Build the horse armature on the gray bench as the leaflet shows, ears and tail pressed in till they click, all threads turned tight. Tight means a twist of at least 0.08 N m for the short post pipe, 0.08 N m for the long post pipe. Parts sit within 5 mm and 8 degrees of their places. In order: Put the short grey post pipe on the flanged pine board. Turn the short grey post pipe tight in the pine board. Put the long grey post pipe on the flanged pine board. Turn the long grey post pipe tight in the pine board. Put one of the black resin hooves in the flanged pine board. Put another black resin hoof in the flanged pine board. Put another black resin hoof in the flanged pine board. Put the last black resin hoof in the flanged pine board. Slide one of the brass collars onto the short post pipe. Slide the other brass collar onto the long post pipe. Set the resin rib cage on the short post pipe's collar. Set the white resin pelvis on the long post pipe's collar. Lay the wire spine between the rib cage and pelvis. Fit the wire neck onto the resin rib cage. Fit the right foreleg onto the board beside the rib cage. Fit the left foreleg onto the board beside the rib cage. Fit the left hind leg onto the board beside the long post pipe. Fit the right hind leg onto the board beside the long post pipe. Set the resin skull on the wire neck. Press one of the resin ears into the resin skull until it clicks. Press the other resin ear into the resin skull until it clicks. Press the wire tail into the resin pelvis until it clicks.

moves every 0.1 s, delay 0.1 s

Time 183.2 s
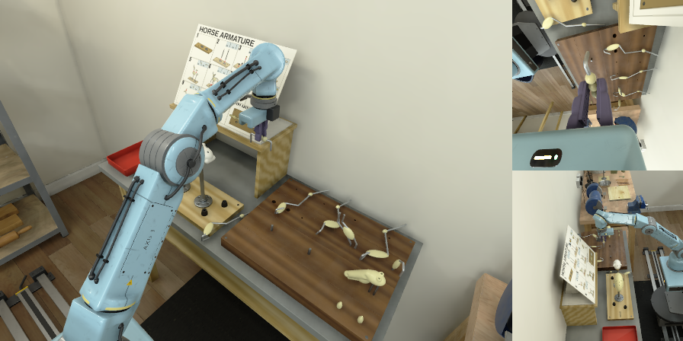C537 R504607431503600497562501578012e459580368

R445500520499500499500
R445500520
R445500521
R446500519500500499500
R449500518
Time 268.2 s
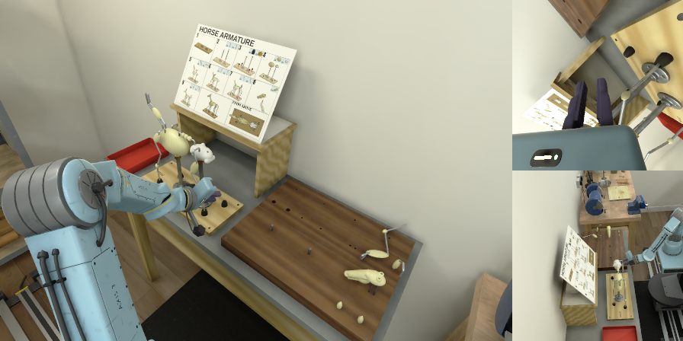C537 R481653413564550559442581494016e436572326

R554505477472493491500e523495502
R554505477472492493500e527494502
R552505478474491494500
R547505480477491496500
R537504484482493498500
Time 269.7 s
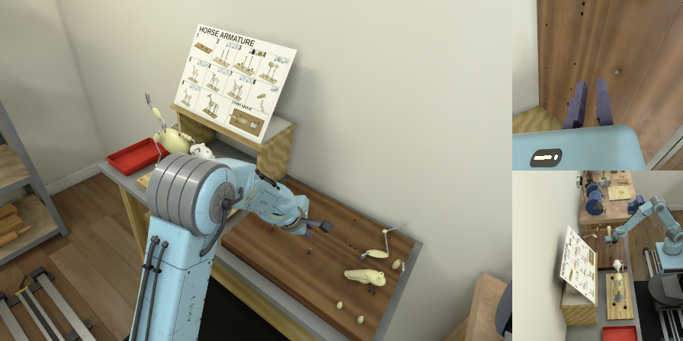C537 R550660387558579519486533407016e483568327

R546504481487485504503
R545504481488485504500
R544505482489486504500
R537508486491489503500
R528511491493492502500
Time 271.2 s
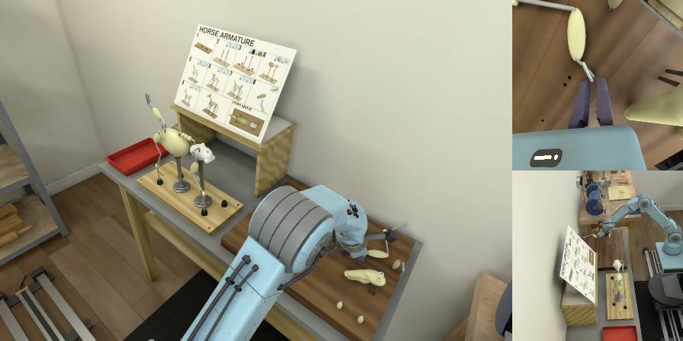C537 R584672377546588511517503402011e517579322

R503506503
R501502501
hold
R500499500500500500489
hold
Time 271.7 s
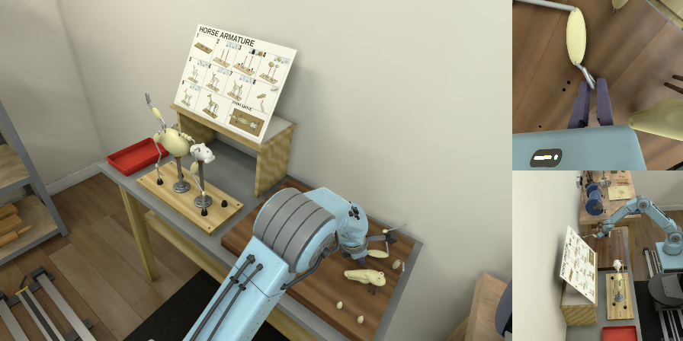C537 R585674378546588511518503402011e519581324

R500500500
hold
hold
hold
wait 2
R500490500
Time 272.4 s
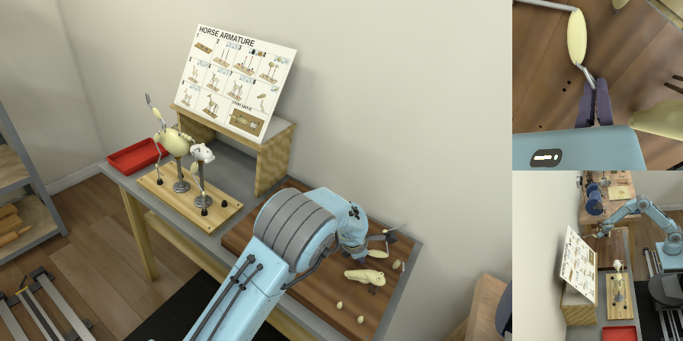C537 R585674378546588511518503402004e519581324

R500481500
R499475499
R498476498
R495483494
R492492492
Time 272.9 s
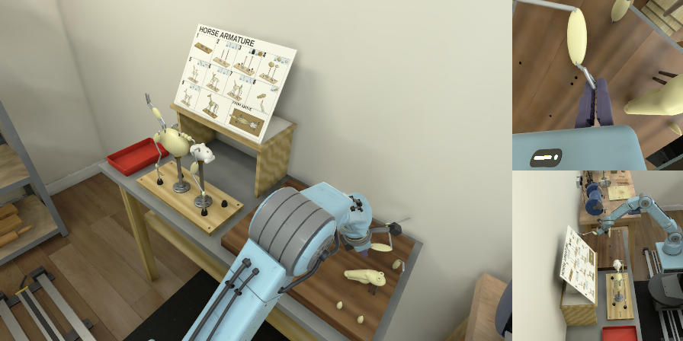C537 R584663377546588511517503402004e516576318

R489496494501502501500
R485495498503504503500
R480491508507508505500
R474488516511513508500
R466483524514518510500
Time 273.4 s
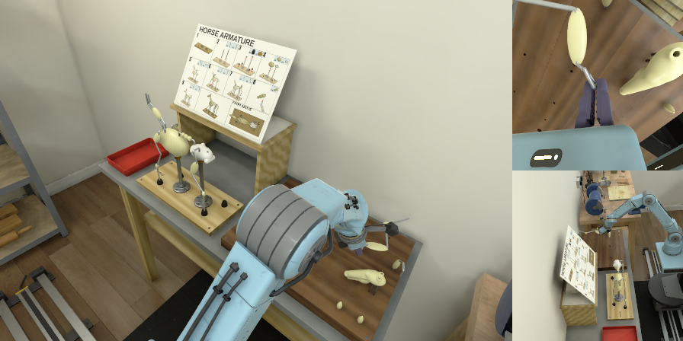C537 R578660376543590513511509401004e513573316

R461479529516521512500
R458478532518522513500
R459479532518521514500
R459478531518521514500
R458477532518522513500
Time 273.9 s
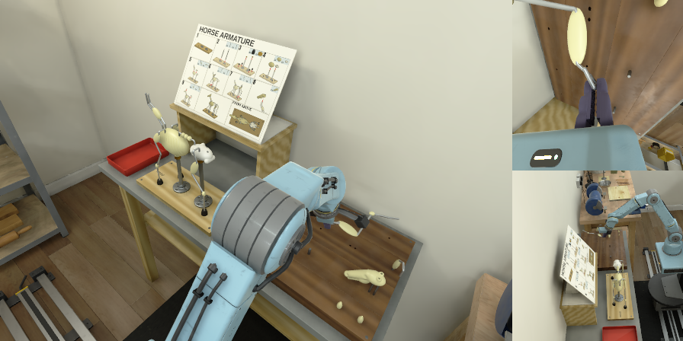C537 R554648392526592528464537414004e503567314

R459477532518522513500
R459477531518522513500
R460476531519522513500
R459476532519522514500
R459477532518522514500
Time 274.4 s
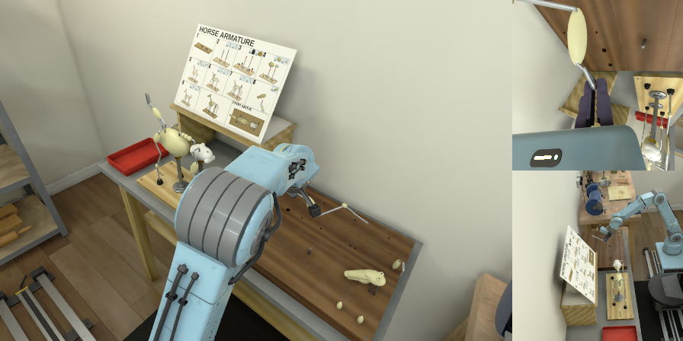C537 R533637407520586547427545448004e494564313

R460478530518522513500
R462477529517521512500
R464478528516520512500
R467481526515518511500
R469482523514517510500
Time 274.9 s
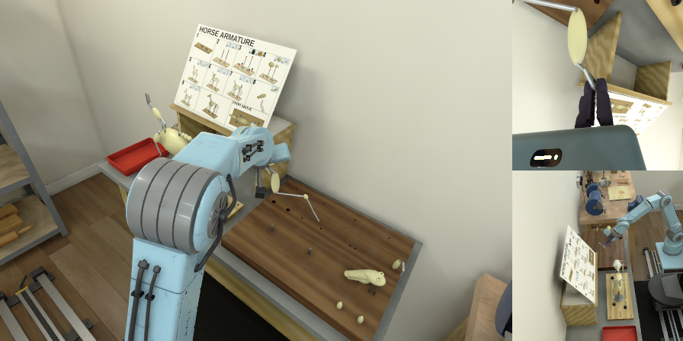C537 R509624424522572566404529500004e476562316

R471483521513516510500
R472483522513516510500
R473484521513515509500
R471483521513515509500
R470482522513516510500
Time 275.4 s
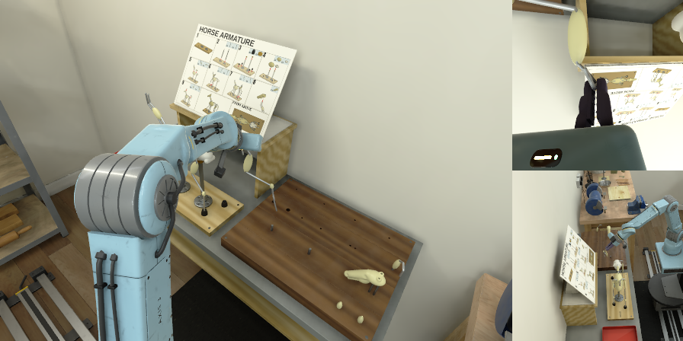C537 R493614435530560574406506533004e459564321

R469482524514517510500
R471484522513516509500
R475488517511513508500
R484497511508509506500
R489506508505506504500
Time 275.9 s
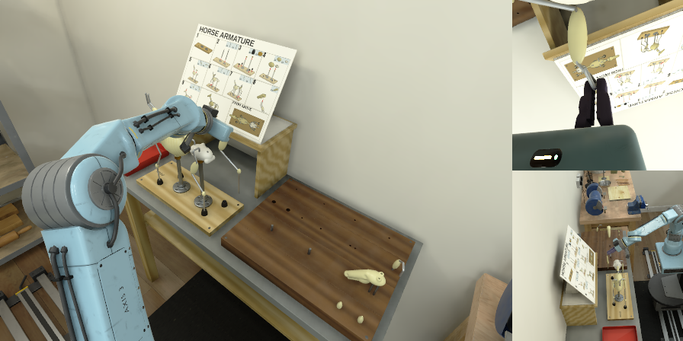C537 R478606445542550576420480556004e440572328

R491512503503504502500
R491514497502502501500
R489515492
R489513489
R493509491
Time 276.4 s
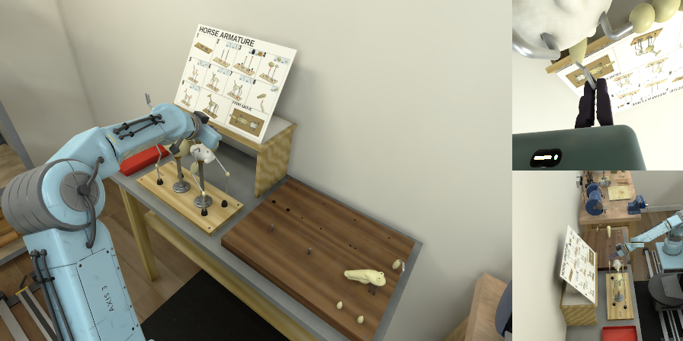C537 R474612444544548576424475560004e433575328

R497504496
hold
hold
hold
R501501500
R501504500500499500500
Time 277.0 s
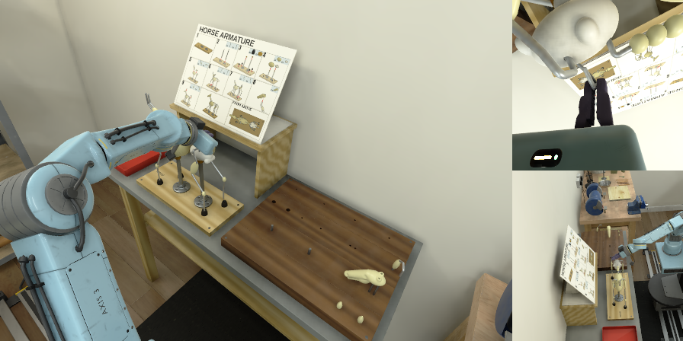C537 R472615442544548576424476560004e430575326

R500506500
R500506500
R500506500
R500505500
R500505500500499500500
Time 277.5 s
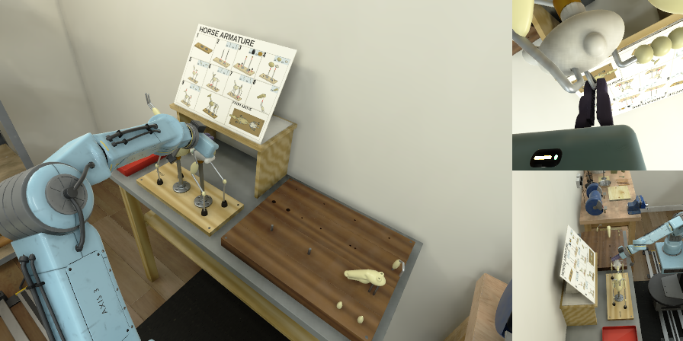C537 R472618442543548576423476559004e429576327

R500505500500498500500
R500505500500497500500
R499504500499497500500
R500505500499498500500
R500506501500498500500
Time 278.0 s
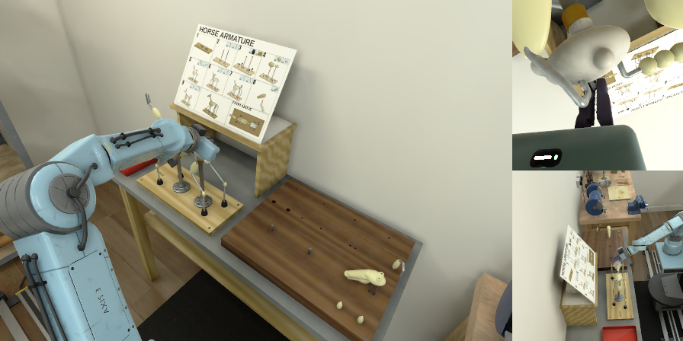C537 R472620442540548578421476556004e431575327

R500504501500499500500
R500500500
hold
hold
R501500500
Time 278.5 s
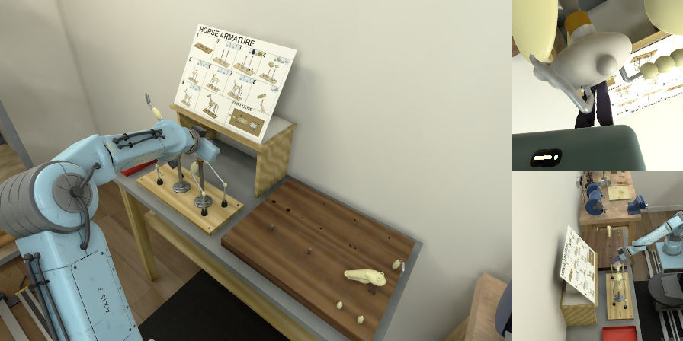C537 R472621442539549578420476555004e431575327

hold
hold
R500500500500500500510
hold
hold
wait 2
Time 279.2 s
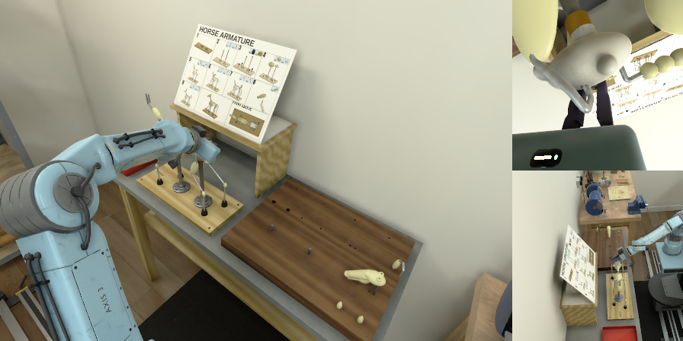C537 R472621442539549578420476555016e432575327

R497497497
R494494493
R492491488
R492491486
R498494487499499498500
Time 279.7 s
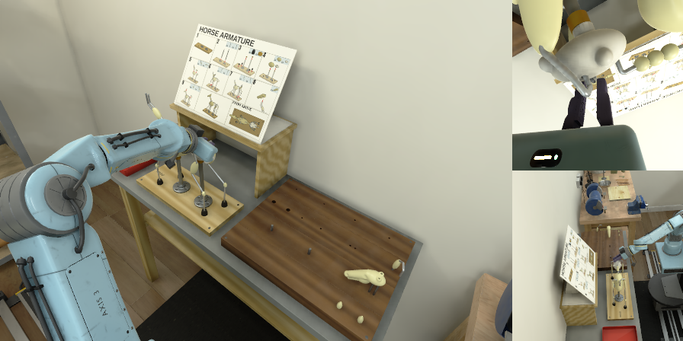C537 R469618438539549578420476555016e430572322

R506497490498498496504
R516499486497496493500
R524499478495493490507
R533499470492491487500
R539499465490489484505
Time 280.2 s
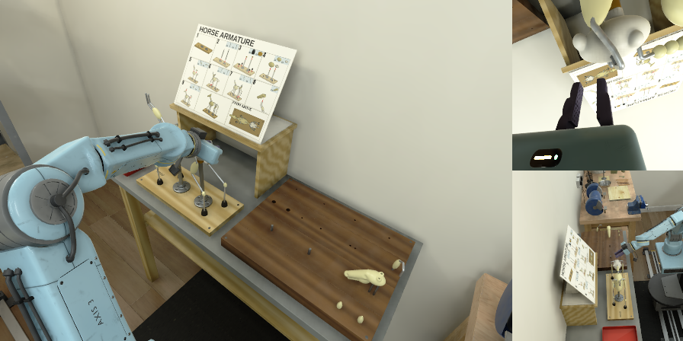C537 R475617431539548578415487550025e433568317

R543500462489488483500
R543500461489488483506
R543500462490488483500
R542499462490487483505
R543499462489488483500
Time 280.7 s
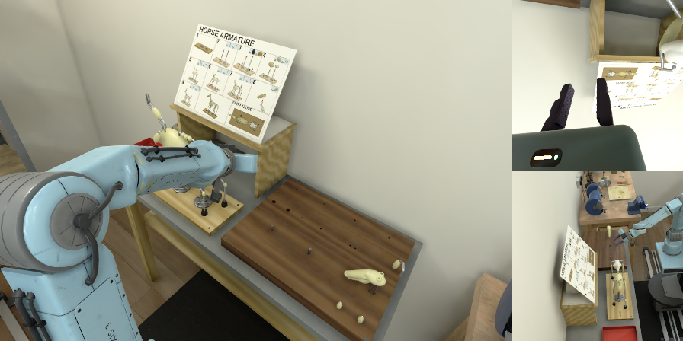C537 R498617412537550578407523529036e449559304

R544499461489488483505
R535500469491490486500
R527500476493493489500
R522500480494494491500
R519501482495494493500
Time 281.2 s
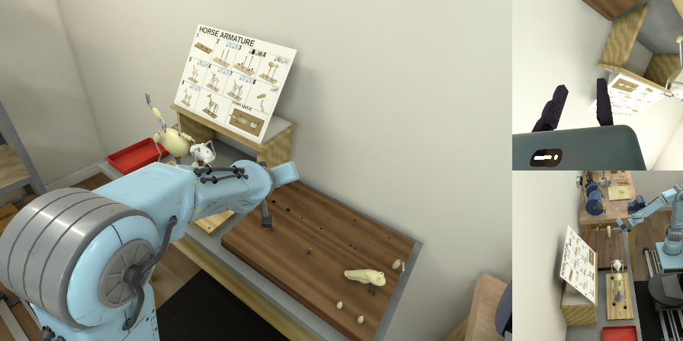C537 R520617394536553577416554502046e469554289

R517500485496495494500
R509500492
R503500497
hold
hold
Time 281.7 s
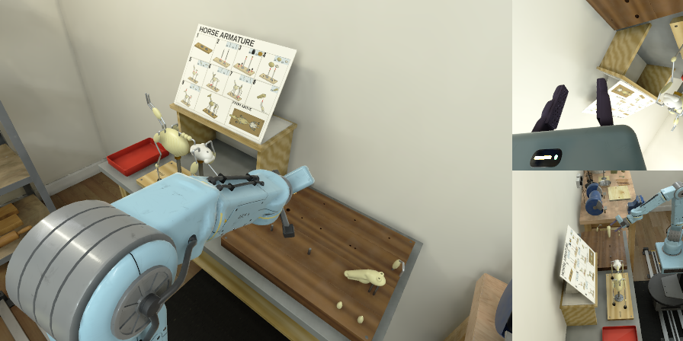C537 R526617389535553577420560495046e472554286

hold
B500507500
B500520500
B500536500
B500547500
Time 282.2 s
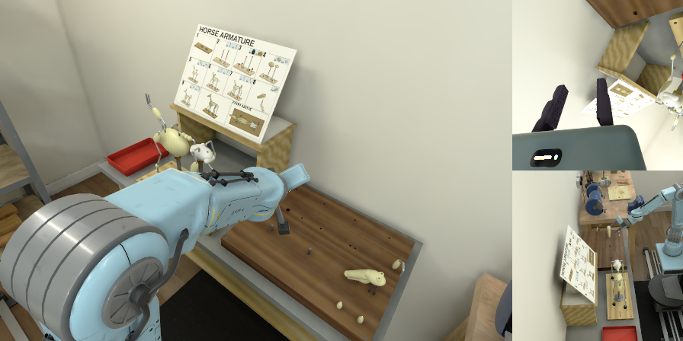C537 R520617393535553577420560495046e465554291

B499551500
B499547500
B500537500
B500523500
hold
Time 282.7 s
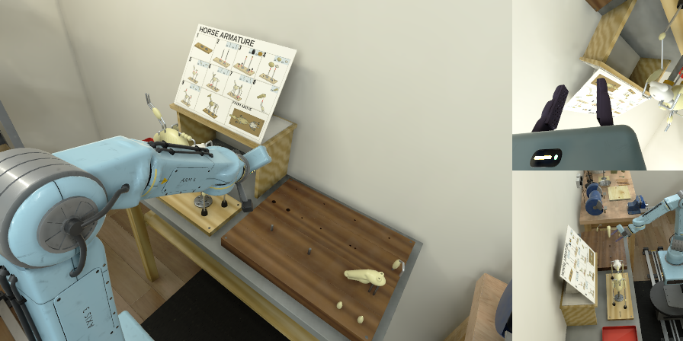C537 R502617408535553577420560495046e448554305

hold
hold
R500500500
hold
hold
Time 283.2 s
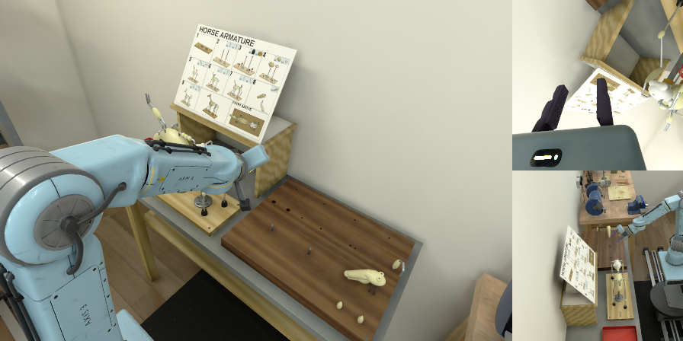C537 R502617407535553577420560495046e448554305

hold
R506503495499498498500
R512508489497496495500
R521514482495494492500
R528519476493492489500
R534522470492490487500
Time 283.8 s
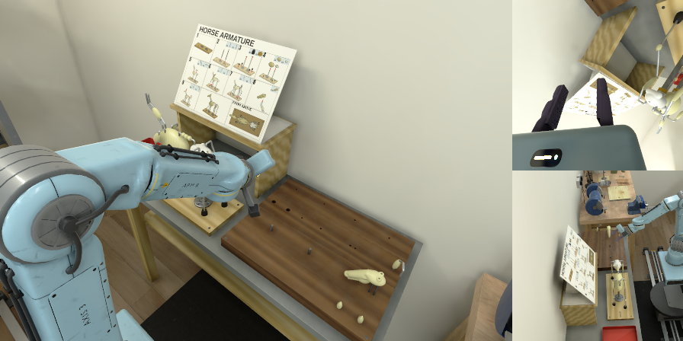C537 R507620403535554577425565489046e448554306

R536524467491489485500
R539526466491489484500e502509541
R538526467491489485500e509512546
R539526466490489485500e520515545
R538525466491489486500e529517539
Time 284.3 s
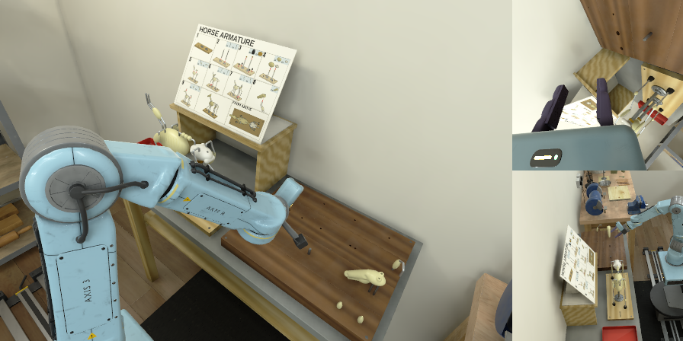C537 R528634386535556576450579464046e449558324

R537526466491489486500e536519535
R538526466491489485500e542522529
R538526466491489485500e546524523
R538526466491489485500e549525518
R538525467491489485500e550526513
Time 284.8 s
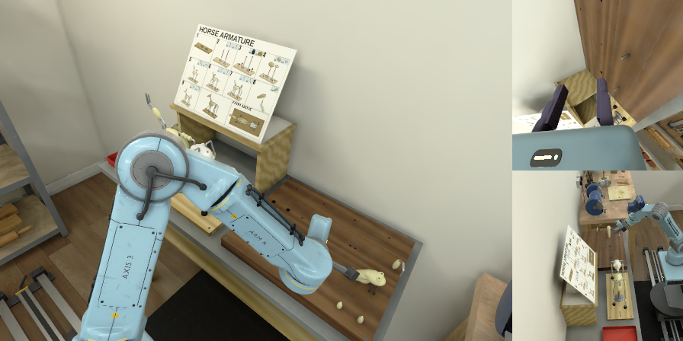C537 R552649367535558574487581443046e474571345

R537525467491489486500e550528507
R534524469492490487500e546528502
R530521474493491488500e539525499
R523518484495493491500e529521500
R519515493497496494500
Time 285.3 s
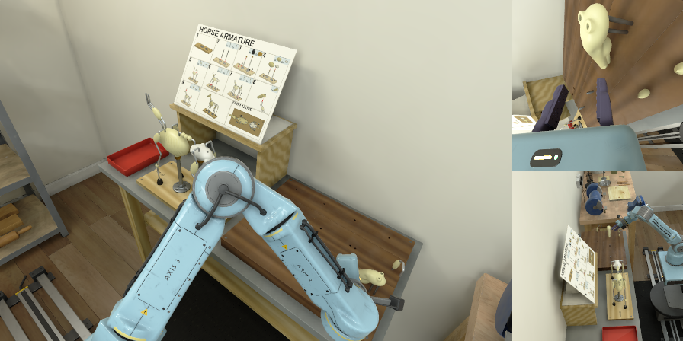C537 R569660353536559573517572433046e493583347

R514513502498498497500
R509511508499499499500
R505507506
hold
hold
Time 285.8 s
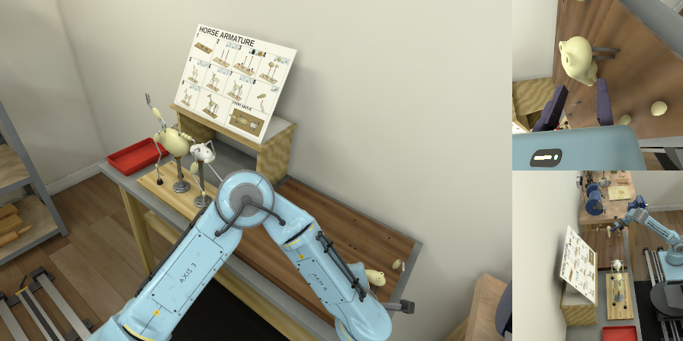C537 R576667353536559572524569432046e500590349

hold
R503506507500502500500
R506512512499503499496
R506513515
R505508512500501500500
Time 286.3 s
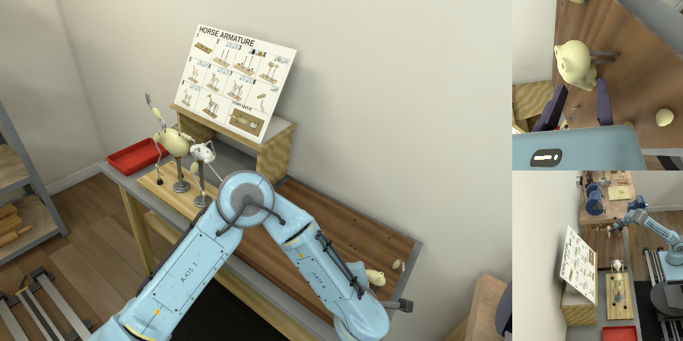C537 R578670357538559571523568431043e500593353

R503504507
hold
hold
R499500500500500500460
R500500500500500500460
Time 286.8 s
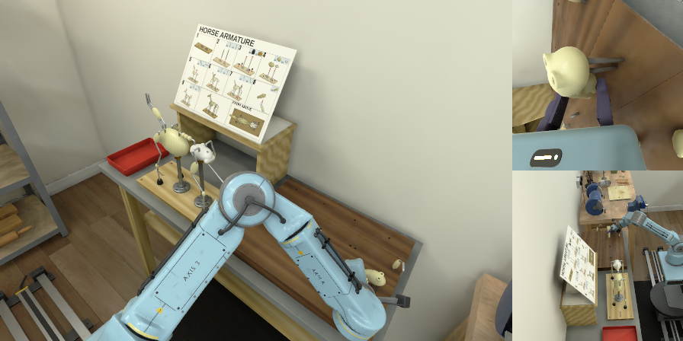C537 R579672359539559571522568431042e501594353

R500500500500500500460
hold
hold
hold
hold
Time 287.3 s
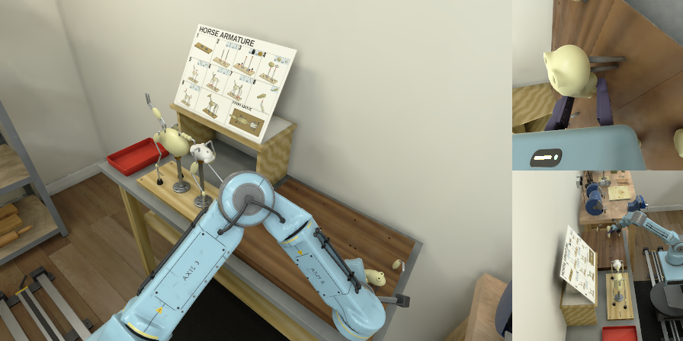C537 R578672360538559571523568431033e500594353

hold
R501491500
R500483500
R497478502
R492480507e483488504
R481482515
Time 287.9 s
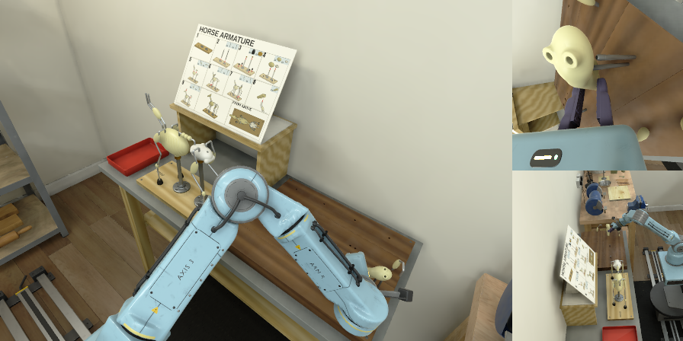C537 R578665360539559571522568431019e497590352

R472482523
R464480528500500499500
R458477533e447478509
R456476533
R456477534
